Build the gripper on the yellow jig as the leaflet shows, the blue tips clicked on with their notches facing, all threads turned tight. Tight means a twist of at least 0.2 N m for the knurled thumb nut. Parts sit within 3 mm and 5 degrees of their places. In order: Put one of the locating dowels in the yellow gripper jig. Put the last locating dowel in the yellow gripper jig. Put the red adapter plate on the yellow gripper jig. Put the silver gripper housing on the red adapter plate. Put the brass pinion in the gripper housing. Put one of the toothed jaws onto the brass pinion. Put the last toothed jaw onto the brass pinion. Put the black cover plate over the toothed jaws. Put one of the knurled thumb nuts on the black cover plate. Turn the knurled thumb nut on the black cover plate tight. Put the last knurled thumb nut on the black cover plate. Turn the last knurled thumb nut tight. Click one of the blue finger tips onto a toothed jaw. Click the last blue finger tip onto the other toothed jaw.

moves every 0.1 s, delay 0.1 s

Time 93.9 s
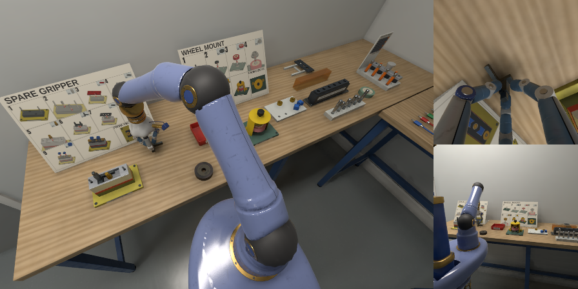C554 R432656362500600500441500419015t500484647i514508647m487508647e495560323 E486554

Rt500500499m500500499
Ri495497500
Rt500502499i497499498m504497498
Rt500506498i493496496m509494496
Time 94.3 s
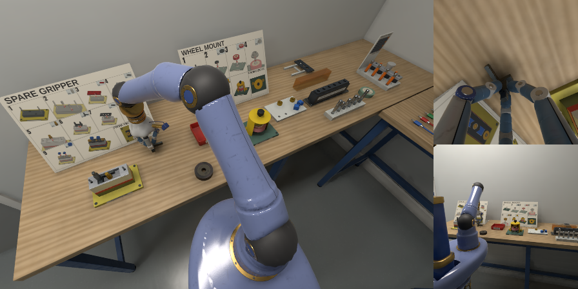C554 R432656362500600500441500419012t500484647i510506647m487508647e495560323 E486554

Rt500509496i491495494m512493494
Ri492495495
Rm510494495
Rt500507497m509493495
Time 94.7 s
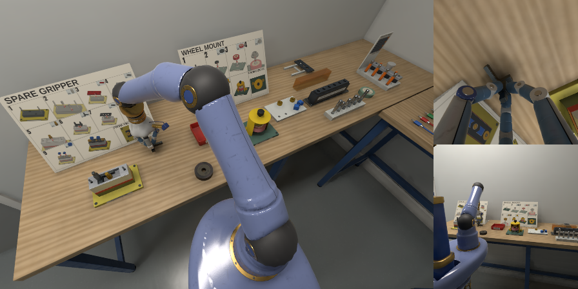C554 R432656362500600500441500419008t500486646i508505646m489507646e495560323 E486554

hold
hold
R499490498500504500500
R497479495501511500500
R495472489501526501500
